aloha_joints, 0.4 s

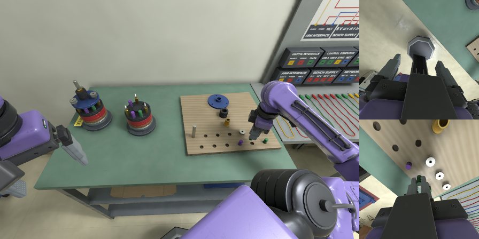R joints 118 131 72 131 -53 -132 17, 252 -502 76, 0 0 -100, 56 -83 0, 13. L joints 147 36 71 114 103 108 -145, 348 85 307, 0 0 -100, 0 -100 0, 94. Torso joints 678. Base. Head -34 49. Camera 114 -44 591, 55 -37 -75, -57 -83 0
[2.572, 0.621, 1.233, 1.990, 1.803, 1.882, -2.525, 1.00, 2.066, 2.280, 1.249, 2.291, -0.925, -2.307, 0.288, 0.14, 0.678, 0.000, 0.000, 0.000, -0.600, 0.848]

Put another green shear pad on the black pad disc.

[2.571, 0.622, 1.233, 1.993, 1.803, 1.880, -2.523, 1.00, 2.030, 1.888, 1.314, 2.236, -0.753, -2.258, 0.610, 0.07, 0.679, 0.000, 0.000, 0.000, -0.600, 0.848]
